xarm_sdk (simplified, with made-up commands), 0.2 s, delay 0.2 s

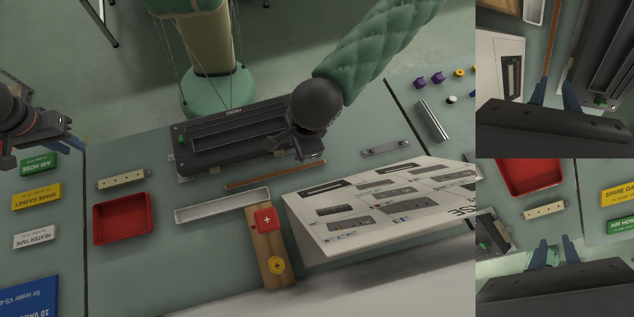R 751 -201 177, 0 0 -100, 19 -98 0, 30. L 752 347 102, 0 0 -100, -97 -23 0, 30. Camera 975 241 665, -34 -7 -94, 1 100 -8
right.set_servo_cartesian([750.6, -201.4, 177.3, 179.8, 0.1, 11.0])
right.set_gripper_position(230)
left.set_servo_cartesian([752.0, 347.2, 101.7, 179.9, 0.0, -76.6])
left.set_gripper_position(230)

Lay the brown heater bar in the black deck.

right.set_servo_cartesian([751.4, -202.1, 176.6, 179.9, 0.1, 11.1])
left.set_servo_cartesian([786.0, 302.8, 59.8, 180.3, 0.0, -76.7])
